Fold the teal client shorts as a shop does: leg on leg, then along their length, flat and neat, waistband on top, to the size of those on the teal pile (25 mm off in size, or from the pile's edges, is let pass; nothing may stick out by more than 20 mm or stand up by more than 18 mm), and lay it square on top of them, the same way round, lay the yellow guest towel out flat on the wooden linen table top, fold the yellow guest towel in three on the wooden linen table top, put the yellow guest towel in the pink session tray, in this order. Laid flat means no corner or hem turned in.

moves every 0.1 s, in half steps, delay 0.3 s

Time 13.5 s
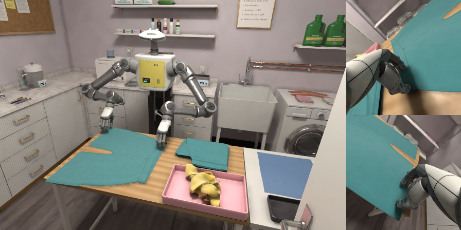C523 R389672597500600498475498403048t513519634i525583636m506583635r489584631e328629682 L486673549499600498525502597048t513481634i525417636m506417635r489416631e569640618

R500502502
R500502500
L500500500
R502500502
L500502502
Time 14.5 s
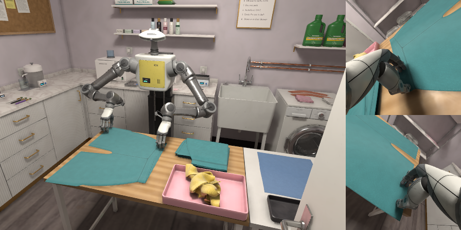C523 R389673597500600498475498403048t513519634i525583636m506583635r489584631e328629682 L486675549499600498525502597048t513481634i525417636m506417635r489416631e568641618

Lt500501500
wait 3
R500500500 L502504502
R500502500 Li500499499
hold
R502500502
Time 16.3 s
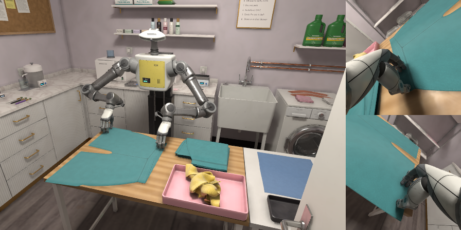C523 R389675597500600498475498403048t513518634i525583636m506583635r489584631e329630683 L486675549499600497525503597048t513481634i525417635m506417635r489416631e568641619

R500504500 Lt500501500m501500500
L502504502
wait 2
R500504502498500502500t501503500i500496500m500497500r500496500 Lt501496500i500504500m499503500r500503500
Rt501505500i500494500m500495500r500495500 Lt501495500i500505500m499505500r500505500
Rr500495500 L500506502i500505500r500505500
Ri500494500m500495500r500495500 Lt501495500i500506500m500505500r500505500
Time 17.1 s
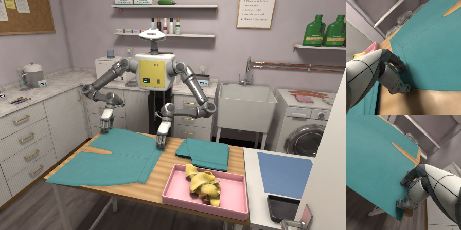C523 R389675597500600498475498403048t513518634i525583636m506583635r489584631e329630682 L486675549499600498525502597048t513481634i525417635m507417635r489416631e568641618

R500504500t501504500i500494500m500495500r500495500 Lt501495500i500506500m500505500r500505500
Rt501505500i500494500r500495500 L502504502t501495500i500506500m500505500r500505500
Ri500493499m500495500r500495500 Lt501494500i500507500m500505500r500505500
Rt501505500i500493499m500495500r500495500 L502506500t501494500i500507500m500505500r500505500
Rt501505500i500494500r500495500 Lt501494500i500508499m500505500r500505500
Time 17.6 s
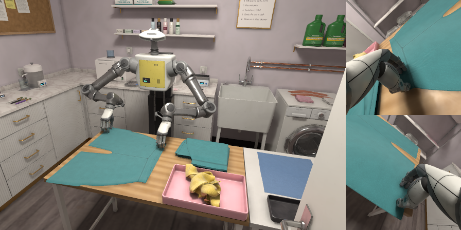C523 R389675597499600498475497403037t514521634i525574636m506575635r489575631e329630682 L486675549499600498525503597037t514477635i525424636m506424635r489424631e568641618

Rt501506500i500496500m500495500r500495500 L502506502t501494500i500509499m500505500r500505500
Rt501506500i500496500m500495500r500495500 Lt501494500i500508499m500505500r500505500
Rt501507500i500494500m500495500r500495500 Lt501494500i500507500m500505500r500505500
Rt501507500m500495500r500495500 Lt501493500i499507500m500505500r500505500
Rt501507500i500494500m500495500r500495500 Lt501493499i499508499m500505500r500505500
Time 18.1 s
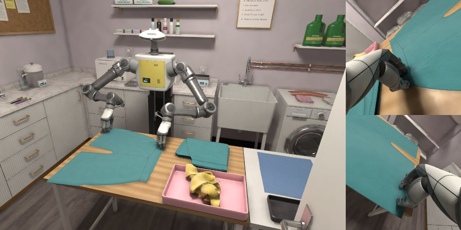C523 R389675597499600498475497403025t514525634i525565635m506568635r489567631e329630682 L486675549499600497525503597022t515470635i525433636m506432635r489433631e568641618

R500504502t501507500i500494500m500495500r500495500 L502506502t501493500i499509499m500505500r500505500
Rt501508500i500494500m500495500r500495500 Lt501493500i500509499m500505500r500505500
Rt501508500i500493499m500495500r500495500 Lt501494500i500508499m500505500r500505500
Rt501508499i500493498m500495500r500495500 Lt501492499i500509498m500506500r500505500
Rt501509499m500495500r500494500 Lt501496499i499503499m500507499r500505500
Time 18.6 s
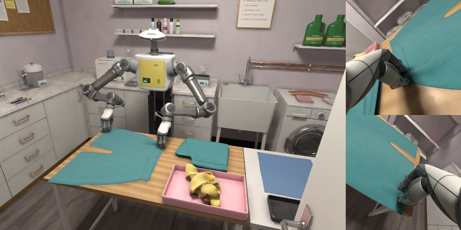C523 R389675597499600497475497403010t515532635i525558636m506560635r489559632e329630683 L486675548499600497525503597007t516463635i525440637m507439636r489441631e568641619

Rt502509499i499497499m500495500 Lt501494499i498505499m500503499r500505500
Rt501505499i499500500m500499500 Lt503478492i496512495m499507496
Rt502520493i497491496m500495497 Lt505464484i495521491m499511494
Rt504535485i494482491m499490494 L502506502t506455476i493526487m499514492
Rt506544477i493476487m499486492 Lt506456477
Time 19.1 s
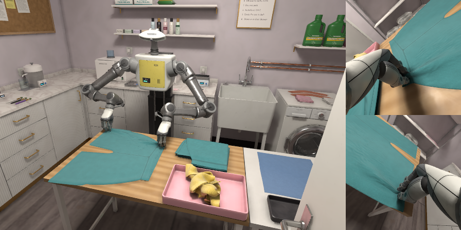C523 R389675597499600497475497403002t516537636i526554636m506555636r489552632e329630683 L486675548499600497525503597004t516462636i525443636m507441636r489448632e568641618

Rt506543478i492477488 Lt506456477
Rt506542478m500487493 Lt506456477
Rt506542478 Lt506457477
Rt506542478 Lt506456477
Rt506542478 Lt506456477
R500506500t506542478 Lt506457477
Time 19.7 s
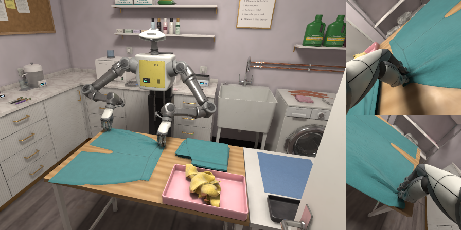C523 R389675597499600497475497403000t517539635i526553635m504554635r489551632e329630683 L486675548499600497525503597002t517460635i527444636m507441636r489448632e568641618

Rt506542478 Lt506457477
Rt506542478 Lt506457477
Rt506542478 Lt506457477
Rt506542478 Lt506457477
R502504502t506542478 Lt506457477
Rt506542478 Lt506457477
R500506502t506542478 Lt506457477
Rt506542478 Lt506457477
Rt506542478 Lt506457477
Rt506542478 Lt506457477
Rt506542478 Lt506457477
Rt506542478 Lt506457477
Rt506542478 Lt506457477
Rt506542478 Lt506457477
Rt506542478 Lt506457477
Rt506542478 Lt506457477
Rt506542478 Lt506457477
Rt506542478 Lt506457477
Rt506542478 Lt506457477
R500502500t506542478 L502504502t506457477
R500496500t506542478 L502500502t506457477
R500486498502500500500t506542478 L502496500t506457477
R499476496t506542478 L500490500502500498500t506457477
R498466491t506542478 L500482498t506457477
R498460489t506542478 L500478498t506457477
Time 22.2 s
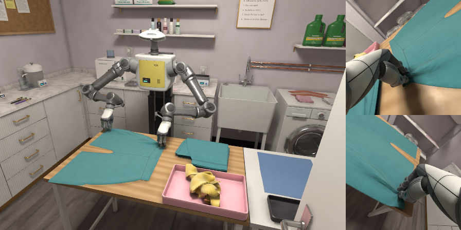C523 R389675597499600497475497403000t517539635i526553635m504554635r489551632e329630682 L486675548499600498525503597001t517460635i527444636m507441636r489448632e568641618

R496454487502498498500t506542478 L500476498502498500500t506457477
R497450483504498499500t506542478 L499472496502498498500t506457477
R495448481t506542478 L498470491502500498500t506457477
R496448479t506542478e492468466 L499472492t506457477
R495448475t506542478 L499474492502500500500t506457477
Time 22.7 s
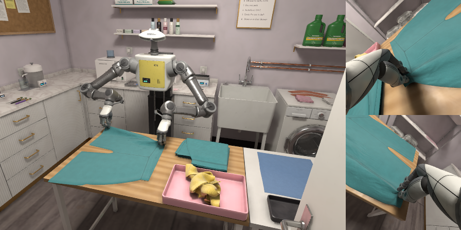C523 R388665594500600499476499403000t517539635i526553635m504554635r489551632e327625677 L486670548500600499524501597001t517460635i527444636m507441636r489448632e567639615

R493448472t506542478 L500472490t506457477
R493450470t506542478 L498472487t506457477
R494450468t506542478 L498474487t506457477
R492452466t506542478 L496474487t506457477
R492454464500498500500t506542478 L497476485500498500500t506457477
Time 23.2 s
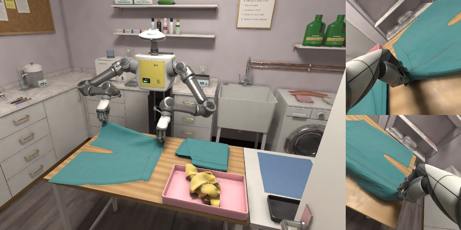C523 R386652587500600500476500403000t517539635i526553635m504554635r489551632e325617668 L485663545500600501524499597001t517460635i527444636m507441636r489448632e566636611

R492458464t506542478 L497476485t506457477
R490460464t506542478 L497478485t506457477
R489464461t506542478 L497480485t506457477
R491466460t506542478 L497480483t506457477
R492466458t506542478e506472469 L497480483t506457477
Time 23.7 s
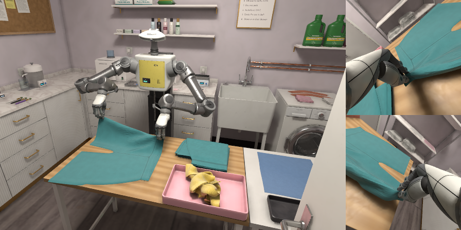C523 R384641578500600500477500403000t517539635i526553635m504554635r489551632e326611662 L484658541500600501523499597001t517460635i527444636m507441636r489448632e564634607

R490468457t506542478e508474469 L497482483t506457477
R488470455t506542478 L495480481t506457477
R488472453t506542478 L496482479t506457477
R488474455t506542478 L495484481498498500500t506457477
R490478457t506542478 L495486483t506457477
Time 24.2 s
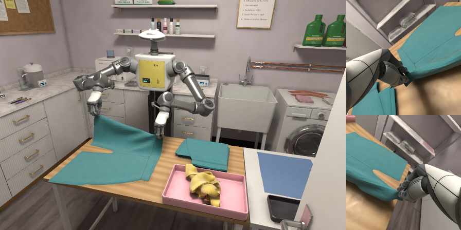C523 R381632566500600501477501403000t517539635i526553635m504554635r489551632e328604652 L483653536500600501523499597001t517460635i527444636m507441636r489448632e561630602

R492482464t506542478 L497488485t506457477
R491484470t506542478 L498490487t506457477
R492488476t506542478 L500492490t506457477
R495492483t506542478 L499494494t506457477
R499494492t506542478 Lt506457477
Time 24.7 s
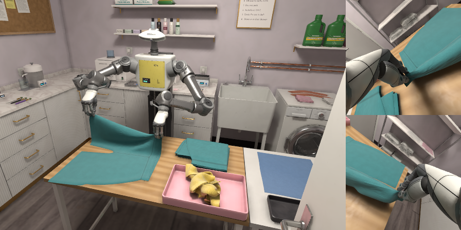C523 R379627554500600501477501403000t517539635i526553635m504554635r489551632e331601646 L482649530501600500522499597001t517460635i527444636m507441636r489448632e559628599

R500496498500498500500t506542478 L500496500t506457477
Rt506542478 Lt506457477
Rt506542478 Lt506457477
Rt506542478 Lt506457477
Rt506542478 Lt506457477
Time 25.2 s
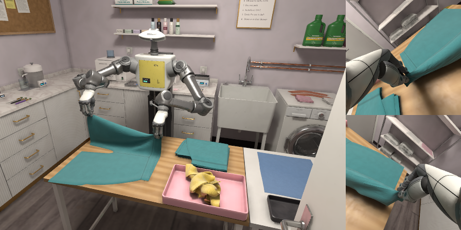C523 R378626550500600501477501403000t517539635i526553635m504554635r489551632e332600644 L481649529501600500522500597001t517460635i527444636m507441636r489448632e558628599

Rt506542478 Lt506457477
Rt506542478 Lt506457477
Rt506542478 Lt506457477
Rt506542478 Lt506457477
Rt506542478 Lt506457477
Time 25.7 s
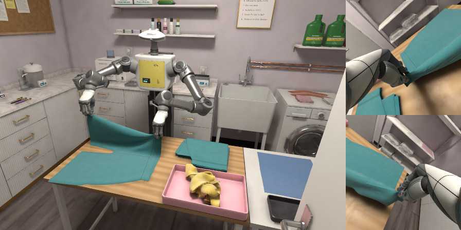C523 R378626550500600501478501402000t517539635i526553635m504554635r489551632e332600644 L481649529500600500522500597001t517460635i527444636m507441636r489448632e558628599

Rt506542478 Lt506457477
Rt506542478 Lt506457477
Rt506542478 Lt506457477
Rt506542478 Lt506457477
Rt506542478 Lt506457477
Rt506542478 Lt506457477
Rt506542478 Lt506457477 B503500500
Rt506542478 Lt506457477 B512501500
R500498500t506542478 Lt506457477 B524501500
Rt506542478 Lt506457477 B535501500
Rt506542478 Lt506457477 B541501500
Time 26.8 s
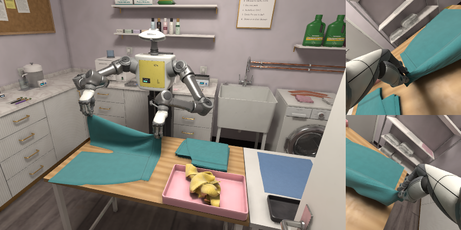C523 R378625550500600500478500402000t517539635i526553635m504554635r489551632e332600644 L481648528500600500522500597001t517460635i527444636m507441636r489448632e558628598

Rt506542478 Lt506457477 B543502500
Rt506542478 Lt506457477 B540502500
Rt506542478 L504492509500500500500t506457477 B532502500
Rt506542478 Lt506457477 B521501500
Rt506542478 Lt506457477
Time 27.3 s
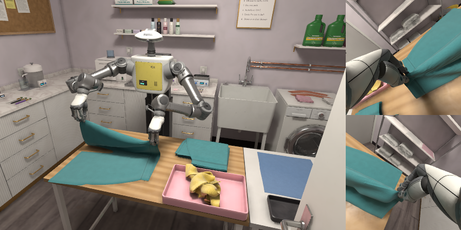C523 R373626528500600501478501403000t517539635i526553635m504554635r489551632e327600623 L476649506501600501522499597001t517460635i527444636m507441636r489449632e553628577

Rt506542478 L501496506t506457477
Rt506542478 Lt506457477
Rt506542478 Lt506457477
Rt506542478 Lt506457477
Rt506542478 Lt506457477
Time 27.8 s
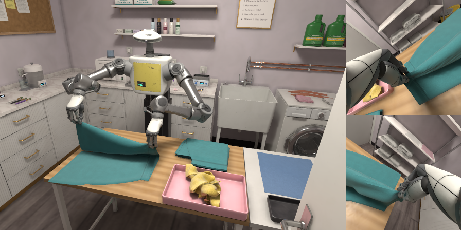C523 R372625524500600501478500402000t517539635i526553635m504554635r489551632e326600618 L476648502501600501522499597001t517460635i527444636m507441636r489449632e552627572

Rt506542478 Lt506457477
Rt506542478 Lt506457477
Rt506542478 Lt506457477
Rt506542478 Lt506457477
Rt506542478 Lt506457477
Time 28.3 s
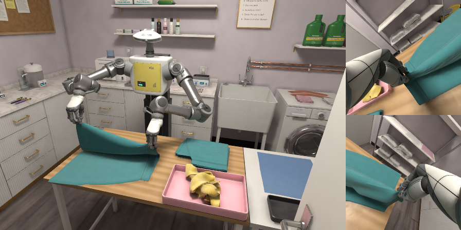C523 R372626523500600501478501402000t517539635i526553635m504554635r489551632e326600617 L476649502501600501522499597001t517460635i527444636m507441636r489449632e552627572

R500500500t506542478 Lt506457477
R499500496t506542478 L500498500t506457477
R498502491t506542478 L499500496t506457477
R495506483t506542478 L498502491t506457477
R492510476t506542478 L496504489t506457477
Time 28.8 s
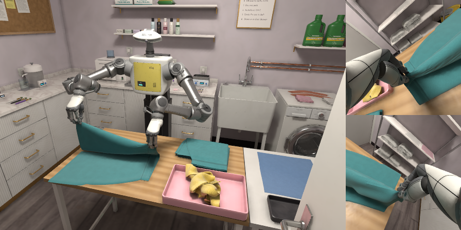C523 R372626523500600501478501402000t517539635i526553635m504554635r489551632e326600617 L476649502501600501522499597001t517460635i527444636m507441636r489449632e552627572

R491514470t506542478 L496506487t506457477
R490518464t506542478 L495508485t506457477
R489522461t506542478 L495510483t506457477
R489522459t506542478 L495512483498500502500t506457477
R489524459t506542478 L495512483t506457477
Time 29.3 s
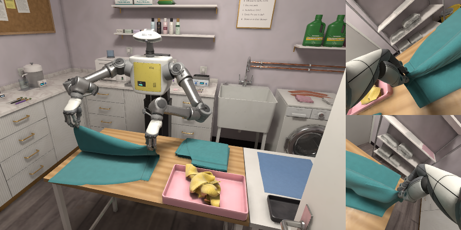C523 R370629517500600501478501402000t517539635i526553635m504554635r489551632e328601615 L475650499501600501522499597001t517460635i527444636m507441636r489449632e550627571

R489526461t506542478 L495512485t506457477
R490530464t506542478 L497514485t506457477
R490532466498498502500t506542478 L497514485t506457477
R490532468t506542478 L496514487t506457477
R489534470t506542478 L496514487500498500500t506457477
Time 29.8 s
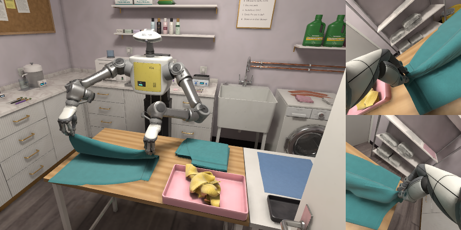C523 R367636506500600501478501402000t517539635i526553635m504554635r489551632e334603610 L473654494500600500522500597001t517460635i527444636m507441636r489449632e548628570

R494536468498500500500t506542478 L496516487t506457477
R494538468t506542478 L498518487t506457477
R493540470t506542478 L498518487t506457477
R493542474t506542478 L498518489t506457477
R494542477t506542478 L498518491t506457477
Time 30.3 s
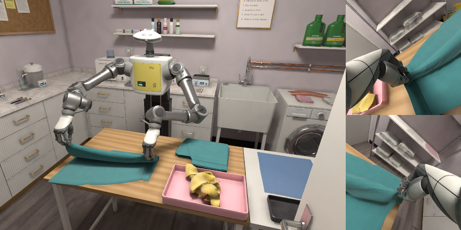C523 R365646496500600501479501402000t517539635i526553635m504554635r489551632e340605605 L472659489500600501521499598001t517460635i527444636m507441636r489449632e545629569

R496542479t506542478e530508479 L499520494t506457477
R495544481t506542478 L499520494t506457477
R495544483498498500500t506542478 L499520494498498500500t506457477
R496542487t506542478 L499520496t506457477
R498538489t506542478 L498518498t506457477
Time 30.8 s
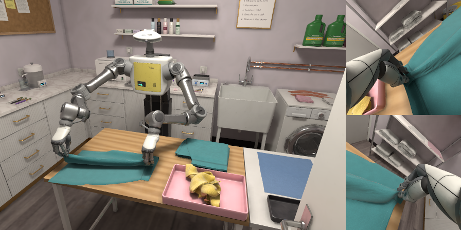C523 R363659488500600501479501402000t517539635i526553635m504554635r489551632e348609600 L472665486500600501521499598001t517460635i527444636m507441636r489449632e542631570

R497532493t506542478 L498514500t506457477
R499526496t506542478 L500512500t506457477
R498518498t506542478 L500508500t506457477
R500512500t506542478 L500504500t506457477
Rt506542478 Lt506457477
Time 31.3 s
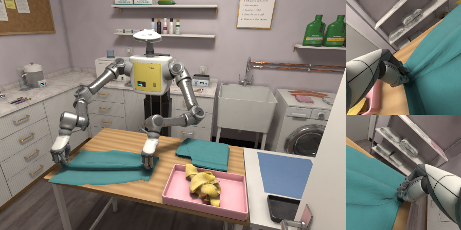C523 R362669485500600500480500402000t517539635i526553635m504554635r489551632e354612598 L471670485500600500520500598001t517460635i527444636m507441636r489449632e541632570

Rt506542478 Lt506457477
Rt506542478 Lt506457477
Rt506542478 Lt506457477
R500498502t506542478 Lt506457477
Rt504534484i495484492m501494496r500506501 Lt504465483i494518492m499507496r500494501
Rt498503498i500512502m502519502r499526504 Lt498496497i499491501m499485501r499474504
Rt494468500i501543502m502543501r500545502 Lt494532500i498461501m499465501r500455502
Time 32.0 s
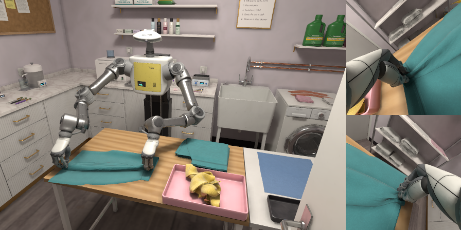C523 R362671484500600500480500402000t517539635i526553635m504554635r489551632e355613598 L471671484500600500520500598001t517460635i527444636m507441636r489449632e540633571

Rt493456500i502546500m501546500r500544499 Lt493544499i497457500m499463500r500456499
Rt493458499i499537497m501532498 Lt493544499i497465498m500473499
Rt497480498i498517497m500514498r500512497 Lt497521498i498482497m500484498r500488497
Rt499495499i499506499m500504499r500504498 Lt499506499i499493498m500493499r500496498
Rr500502499 Lr500498499
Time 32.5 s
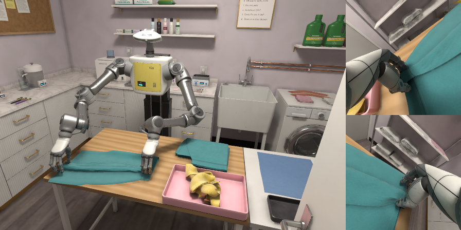C523 R362671484500600500480500402081t511503635i526599637m506601636r489601633e355613598 L471671484500600500521500598078t511497635i526402637m506403637r489399633e540633571

Lt500499500
Ri500499500
R500496502 L500496502500498500500
R500494502
L500494502
R502494502
R502494502 L500494502
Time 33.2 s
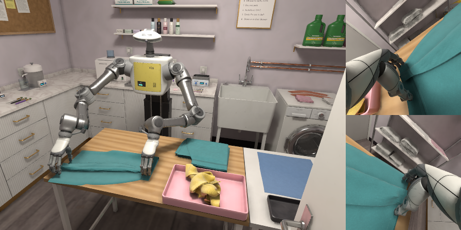C523 R362671484500600500480500402091t510498634i525604636m506604635r489605631e355613598 L471671484500600500520500598091t510503634i525395635m506396636r489395631e540633571

R500494502
R499494504 L500494500
hold
R500496502 L502494502
R500494502 L502494502
